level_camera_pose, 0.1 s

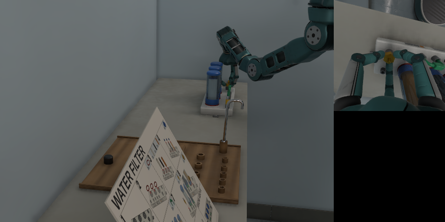R 294 494 1932, 0 100 0, -49 0 -87, 23, tips 0 -21 151, 17 10 152, -17 10 152. Base. Camera 554, 0 31 95, 100 -1 0
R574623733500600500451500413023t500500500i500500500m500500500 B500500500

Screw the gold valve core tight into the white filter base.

R574623733500600499418500442008t500505498i492495496m508495496
